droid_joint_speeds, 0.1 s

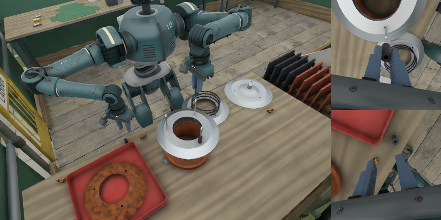R joints 90 86 -102 137 -99 82 -75, 290 -316 139, 1 0 -100, -80 -60 -1, 32. L joints 107 10 -86 84 -74 98 -13, 434 -23 329, 0 -1 -100, -100 -1 0, 15. Torso joints 382. Base. Camera 871 -412 829, -60 33 -73, 54 84 -7

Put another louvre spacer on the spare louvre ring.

[-0.51, 0.04, -0.33, -0.16, -0.62, -0.63, -0.23, 0.71, 0.00, -0.01, 0.00, 0.00, 0.00, 0.00, 0.00, 1.00, 0.000, 0.000, 0.000, 0.00]
